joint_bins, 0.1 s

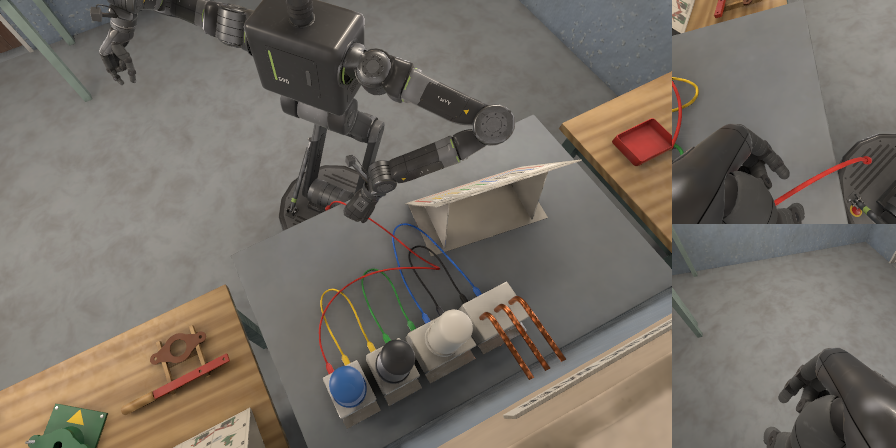R joints 130 108 -86 134 -97 106 -74, 277 -441 1209, 42 39 -82, 31 -91 -27, 16, tips 15 25 124, 15 69 126, 7 44 74, -10 40 66, -22 39 60. L joints 60 88 -97 136 59 -44 46, 230 261 897, -37 -16 -92, -91 29 31, 16, tips 15 -25 124, 15 -68 125, 6 -44 74, -10 -40 67, -21 -39 60. Torso joints 370. Base. Camera 762 541 2089, -34 -24 -91, -45 89 -6

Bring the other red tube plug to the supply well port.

128 128 128 128 128 128 128 44 128 128 128 128 128 128 128 128 128 128 128 128 128 128 128 124 124 126 124 121 132 132 42 128 128 128 128 128 128 128 128 128 128 128 128 128 128 128 128 128 128 128
